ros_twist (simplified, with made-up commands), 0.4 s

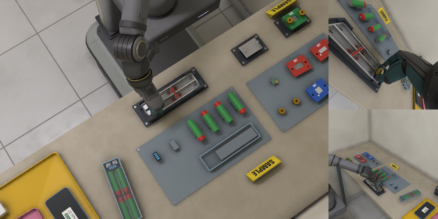R 395 -234 32, -5 -13 -99, 100 0 -5, 9, tips 12 25 104, 13 55 105, 6 37 56. Base. Camera 704 -403 1230, -23 16 -96, 56 83 0

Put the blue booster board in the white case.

twist: {linear: {x: -0.002, y: 0.000, z: -0.004}, angular: {x: -0.28, y: -0.02, z: 0.00}}
gripper: {position: 0.000}
thumb: {thumb_x: 0.000, thumb_y: 0.000, thumb_z: 0.000}
index: {index_x: 0.000, index_y: 0.000, index_z: 0.000}
middle: {middle_x: 0.000, middle_y: 0.000, middle_z: 0.000}
cmd_vel: {linear: {x: 0.000, y: 0.000}, angular: {z: 0.000}}
